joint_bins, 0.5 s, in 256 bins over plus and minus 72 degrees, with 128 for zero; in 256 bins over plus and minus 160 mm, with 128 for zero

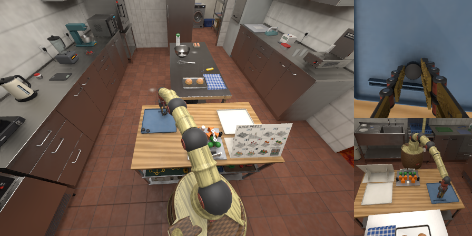R joints 5 68 14 38 0 59 7, 848 -66 854, 0 0 -100, 20 98 0, 30. Torso joints 306. Base. Camera 52 159 1792, 57 -26 -78, -42 -91 0

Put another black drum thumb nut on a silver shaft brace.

128 121 128 132 128 132 128 0 128 128 128 128
